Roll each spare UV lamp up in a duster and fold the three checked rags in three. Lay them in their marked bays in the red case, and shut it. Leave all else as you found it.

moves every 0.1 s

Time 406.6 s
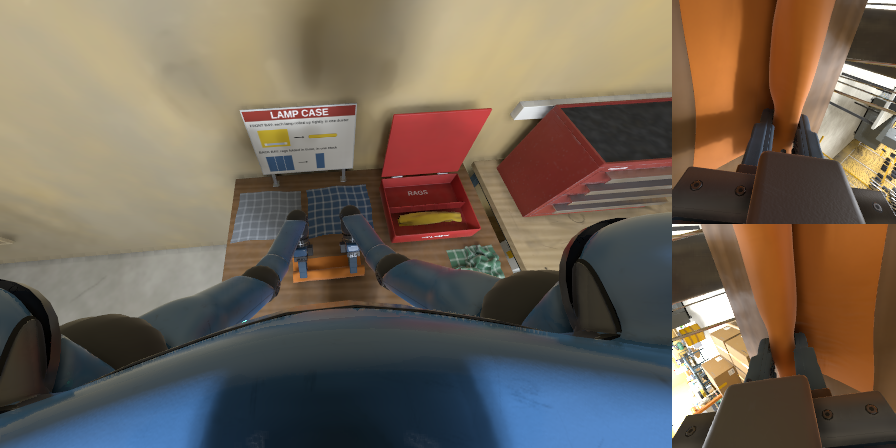C562 R517722314507570429493571570024e538640290 L468722309506570429507429430024e452640282 E494563

hold
hold
hold
R500500500
L500500500500500500510
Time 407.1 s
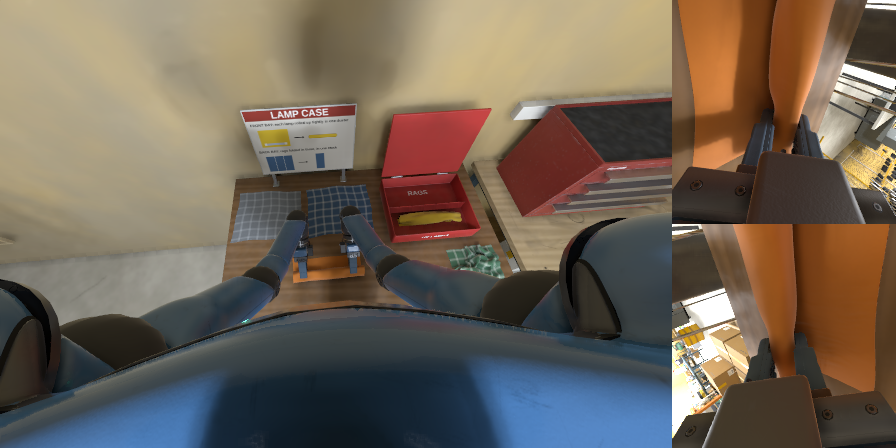C562 R517722314507571430493571570024e538641290 L468722309506571429507429430024e452640282 E494563

L500499500500500500505
L500499499
hold
hold
hold
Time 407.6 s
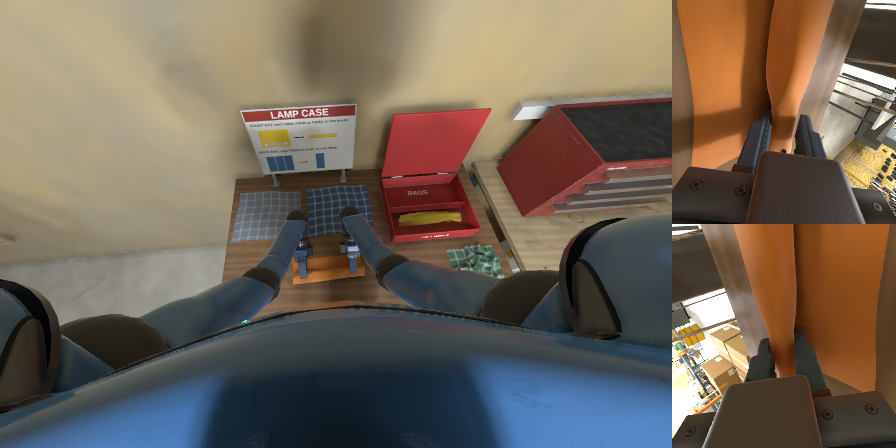C562 R517722314507571430493571570024e538641290 L468721309506571429507429430029e452640282 E494563

hold
hold
L500495504500500500515
L500491508501500500527
L499491509508500501500
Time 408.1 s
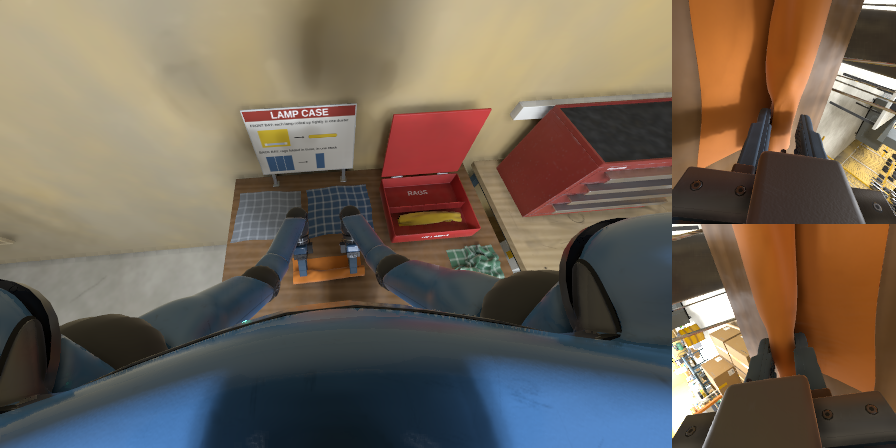C562 R517722314507571430493571570024e538641290 L468719311506572431507431428029e452640282 E494563

L499492506515500501533
L500494501518500501500
L500497498519500502500
L500499497518500502500
L501499497518500502500
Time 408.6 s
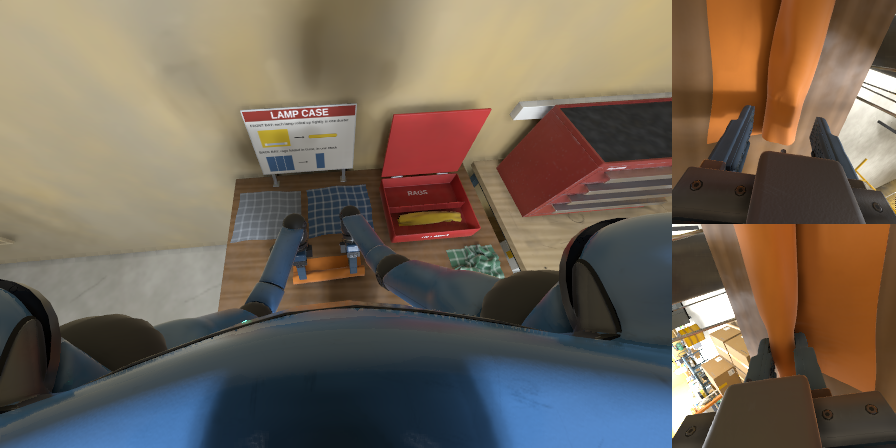C562 R517722314507571430493571570024e538641291 L468717312503591460509460409062e449647261 E494563

L500499498518500502500
L500500498518500502500
L500500498518500501500
L500500497519500501500
L501500497519500502500
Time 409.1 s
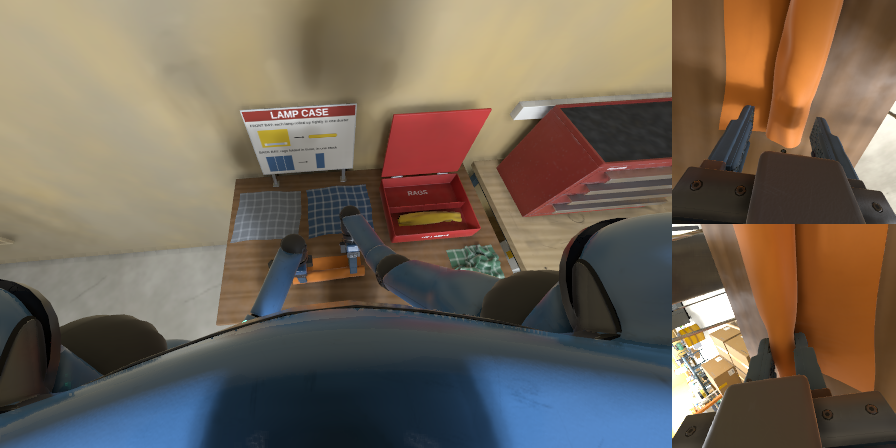C562 R517722314507571430493571570024e538641290 L468717310500600494510494401062e444649240 E494563

L501500497518500502500
L500500498518500502500
L500500498518500501500
L500500498518500501500
L500501497519500502500
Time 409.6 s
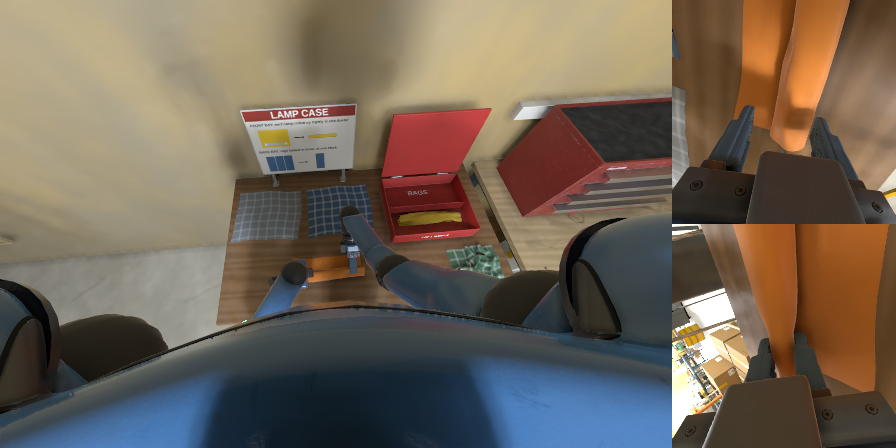C562 R517722314507571430493571570024e538641290 L468717309497596529510529405062e435646224 E494563

L500501497519500502500
L500501498518500502500
L500504500518500502500
L500507502518500502492
L499507504518500501500
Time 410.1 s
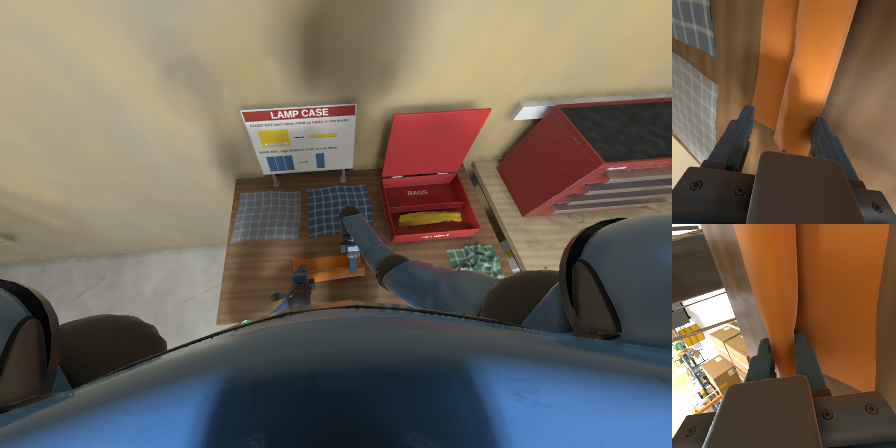C562 R517722314507571430493571570024e538641290 L468719309493580560508561421062e423643218 E494563

L499507505517500501500
L500506505511500501492
L500504505
L500502503501500500492
hold
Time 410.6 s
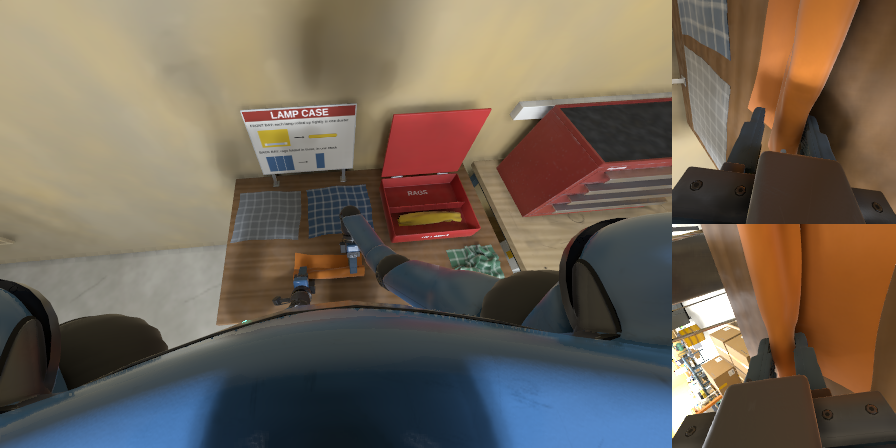C562 R517722314507571430494571571024e538641290 L468721312493571570507571430040e421643221 E494563

L500500501500500500497
hold
R500500500500500500500
L500500500
L500500500500500500492
hold
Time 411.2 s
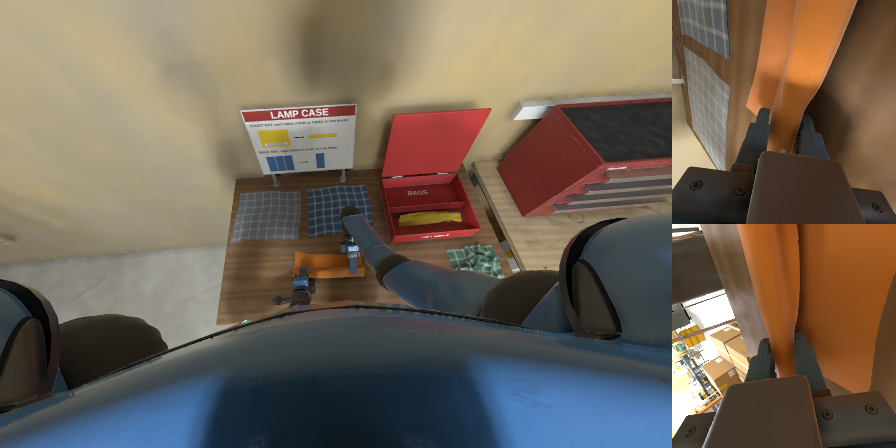C562 R517722314507571430494571571024e538641290 L468721312493571570507571430029e421643221 E494563

L500500500500500500492
hold
L500499500500499500492
hold
hold
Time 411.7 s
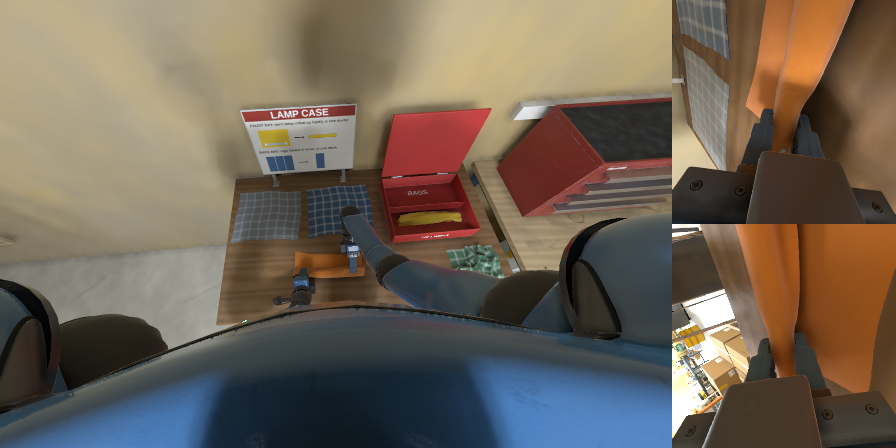C562 R517722314507571430494571571024e538641290 L468721311492571570507570429024e421643221 E494563

hold
R500500499500500500510
R500500499500500500505
hold
hold
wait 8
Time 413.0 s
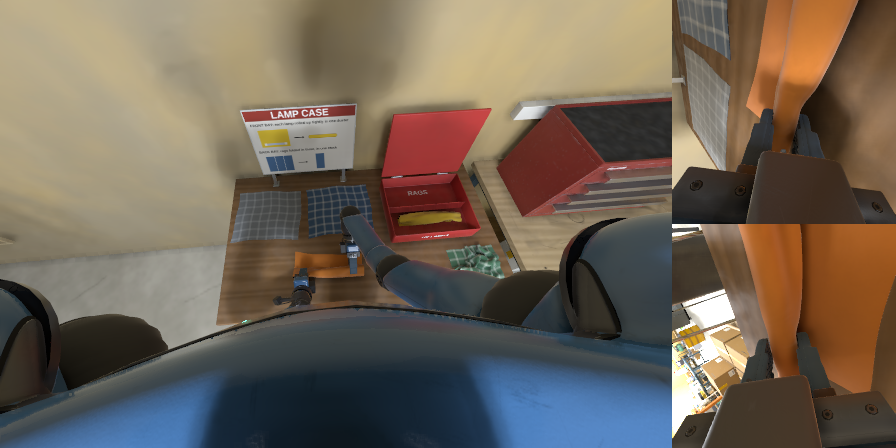C562 R517722314507571430494571571029e538641290 L468721312492571570507571430024e421643221 E494563

R500495505500500500515
R499491509501500500527
R499490508508500501500
R500492505515500502533
R500494501518500502500
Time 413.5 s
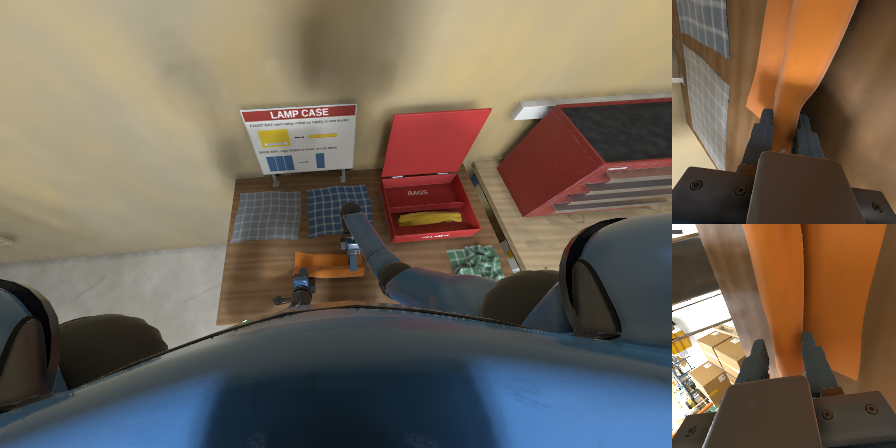C562 R517718317506579439493562578044e541644283 L468721311492571570507570429024e422643220 E494563

R500497498518500502500
R500499497518500502500
R500499497518500502500
R500499498518500501500
R501500498518500501500
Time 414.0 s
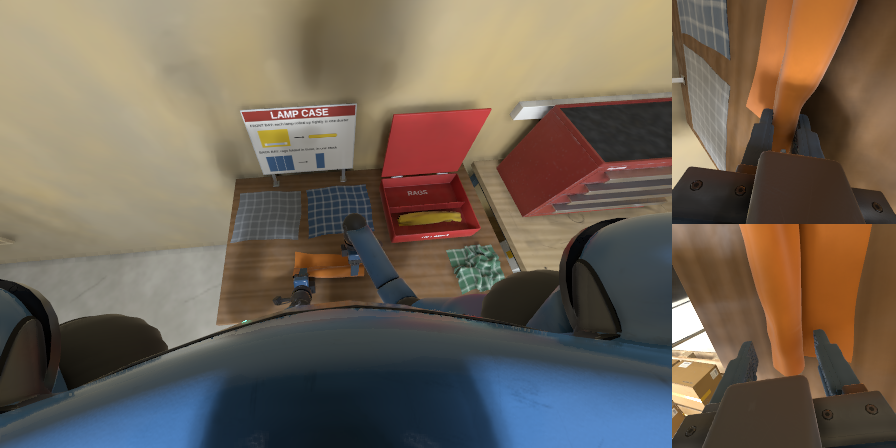C562 R517717316503595470491530595062e548649263 L468721312492571570507571429024e421643221 E494563

R501500497519500502500
R500500497519500502500
R500500497518500502500
R501500498518500502500
R501500498518500502500
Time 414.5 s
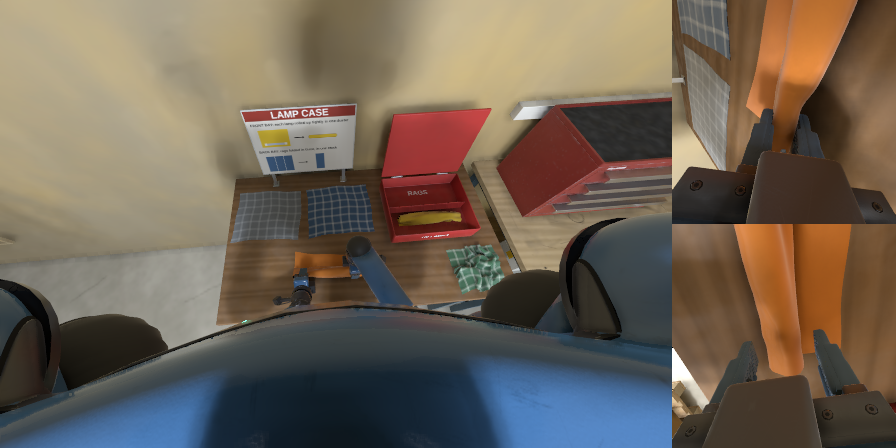C562 R517717315500600505491495599062e558648244 L468721312492571570507571430024e421643221 E494563

R500500498518500502500
R500501498518500502500 L500500500
R500501498519500502500
R500501497519500502500
R501501498518500502500
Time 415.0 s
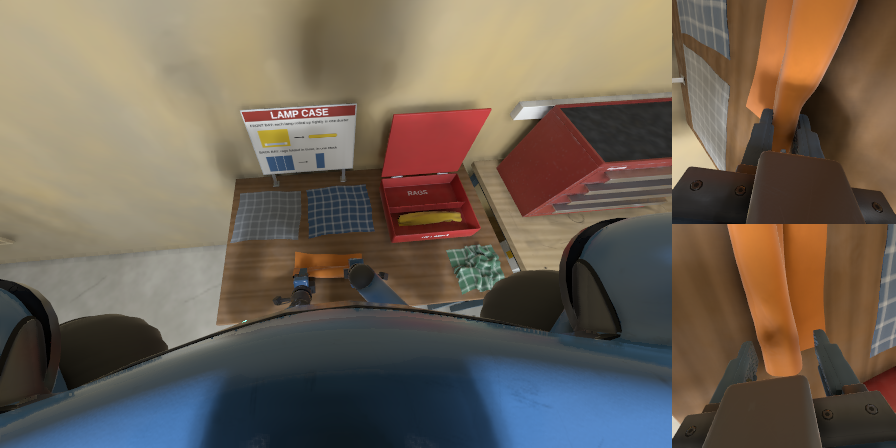C562 R517717314496592540492460591062e572644233 L468721312492571570507571430024e421643221 E494563

R501504500518500502500
R501507502518500502492
R500507504518500502500
R499506505517500502500
R499506505511500501500
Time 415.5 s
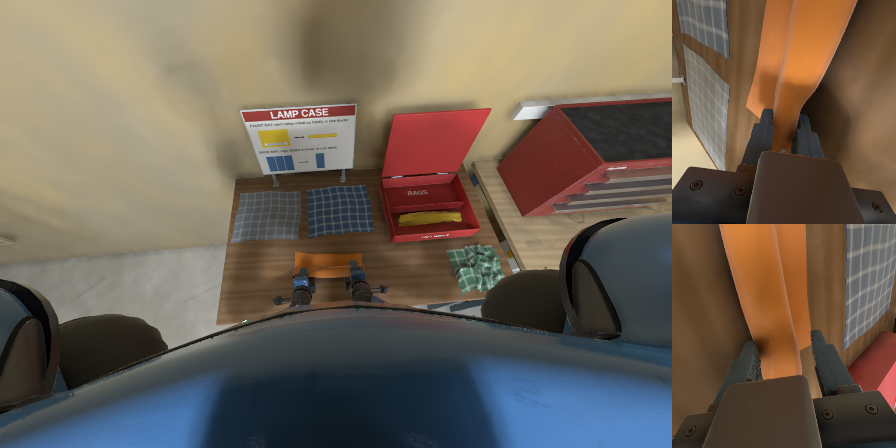C562 R517720315493573568493432573054e581642235 L468721312492571570507571429024e421643221 E494563

R499505505504500500492
R499504505
R500501503500500500492
hold
hold
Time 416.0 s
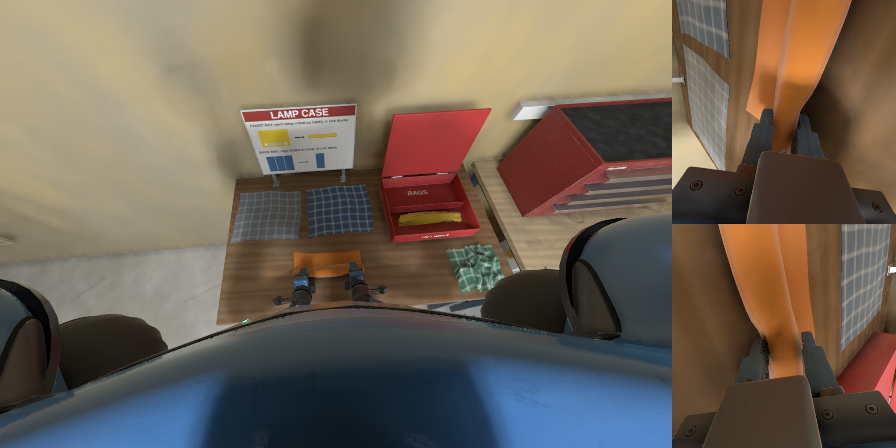C562 R517721317493571570493429570038e580643236 L468721312492571570507571430024e422643221 E494563

hold
hold
R500500499500500500492
hold
R500500500500500500492
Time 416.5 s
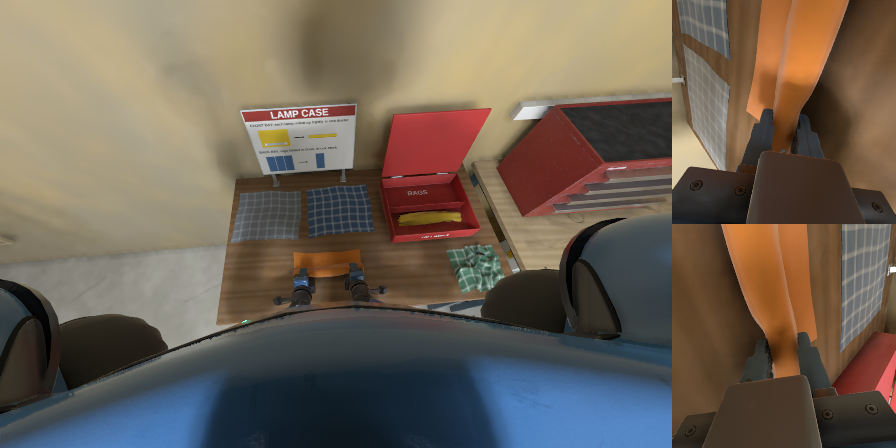C562 R517722317493571570493429570030e580643236 L468721312492571570507571430024e421643221 E494563

hold
R500500500500500500492
hold
R500499500
hold
hold
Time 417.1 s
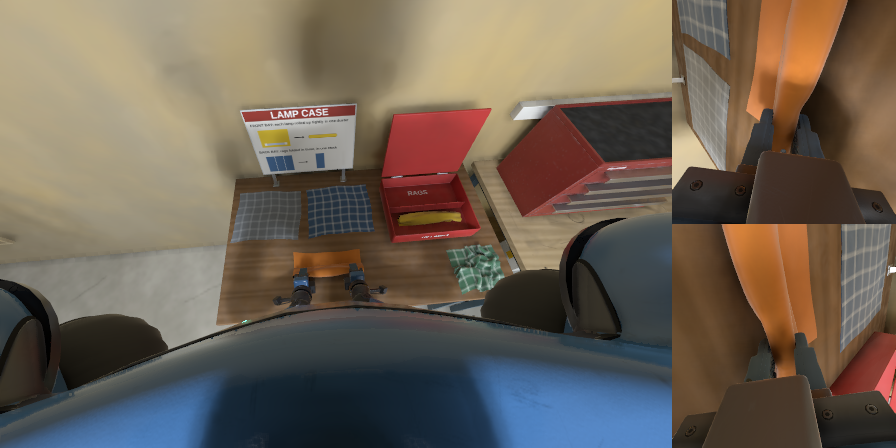C562 R517721317493571570493429570024e580643236 L468721312492571570507571430024e421643221 E494563

hold
R501501500494501500500 L500500500494500499500
R501501499488501499500 L500500499488500499500
R500500499486500498500 L499501499486500499500
R500500499485500498500 L499501499485500498500
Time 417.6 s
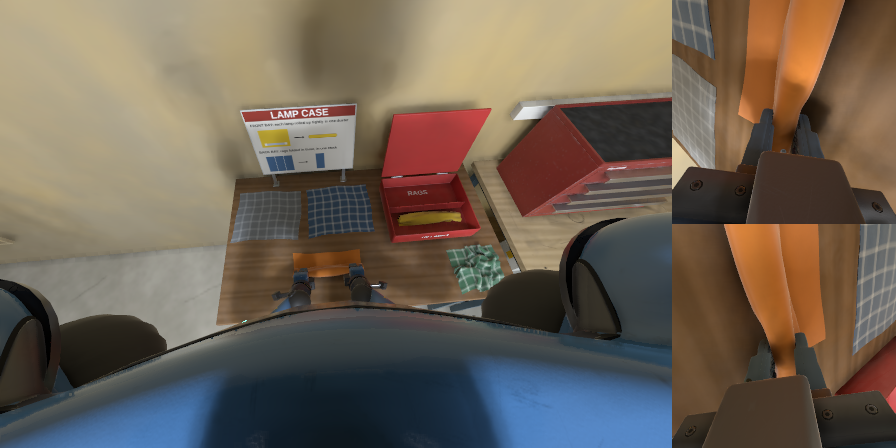C562 R517722316494582557492443581024e577643234 L468722311494582557508557418024e425643220 E494563

R500500499484500499500 L500500499484500498500
R500500499483500499500 L500500499483500499500
R500501500483500498500 L500500499482500499500
R500500500482500498500 L500501499482500498500
R500500499482500498500 L501500499482500498500
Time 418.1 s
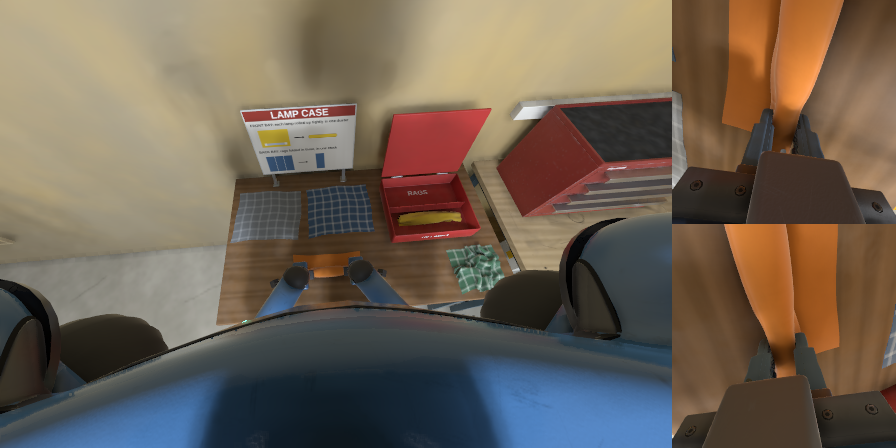C562 R517722316497596527491472596024e566646237 L468722311497596527509527404024e435646224 E494563

R500500499482500498500 L500500499482500498500
R499500499481500498500 L500500499481500498500
R500499499481500498500 L500500499481500498500
R500499499481500498500 L500499499481500499500
R500500499481500498500 L500499499481500499500
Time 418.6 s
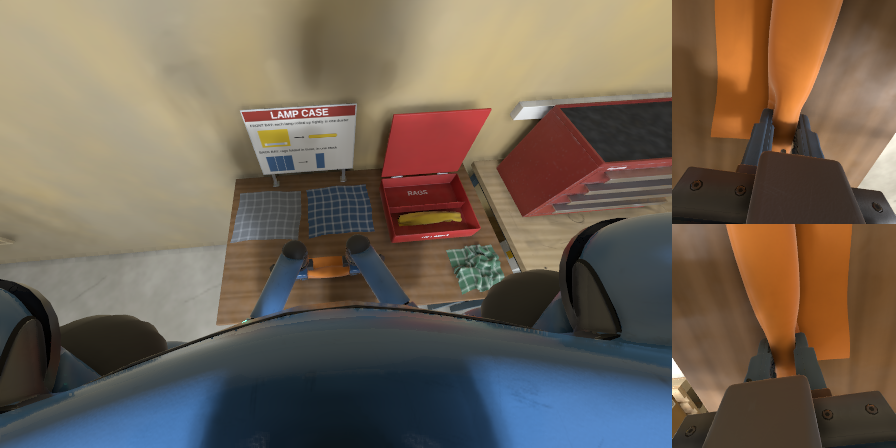C562 R517722315500600491490509599024e555649249 L468722310500600491510491401024e443649238 E494563

R500500499481500498500 L500500499481500498500
R500499499482500498500 L501500499481500498500
R500499499482500498500 L500499499482500499500
R500500499482500498500 L500499499482500499500
R500500499483500498500 L500499499483500498500
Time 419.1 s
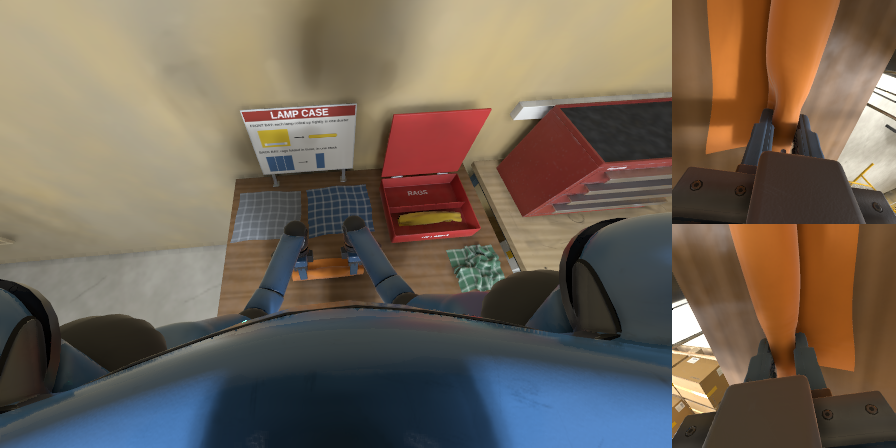C562 R517722315504590457491543590024e547648267 L468722309503590457509457410024e448648257 E494563

R500499499483500498500 L501499499483500498500
R500499499484500498500 L500499499484500498500
R500499499485500498500 L500499499485500498500
R500499499486500498500 L500499499485500499500
R500499500488500499500 L500499499487500499500
